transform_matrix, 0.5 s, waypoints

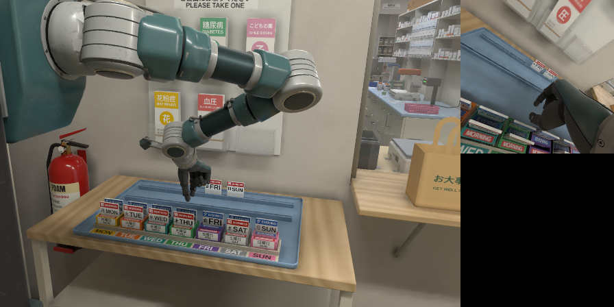R 439 -172 118, 5 1 -100, 99 -15 5, 6, tips 15 31 124, 16 62 126, 7 42 72, -10 40 64, -21 40 58. Base. Camera -476 -450 527, 94 17 -28, 19 -98 3
matrix: 0.149 0.988 0.050 0.439 0.989 -0.150 0.011 -0.172 0.018 0.047 -0.999 0.118; gripper: 0.006; thumb: 0.015 0.031 0.124; index: 0.016 0.062 0.126; middle: 0.007 0.042 0.072; ring: -0.010 0.040 0.064; little: -0.021 0.040 0.058
base: 0.000 0.000 0.000

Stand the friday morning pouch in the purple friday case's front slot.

matrix: 0.135 0.991 0.021 0.643 0.991 -0.136 0.007 -0.178 0.009 0.020 -1.000 0.114; gripper: 0.007; middle: 0.007 0.043 0.073; ring: -0.010 0.040 0.066; little: -0.021 0.039 0.059
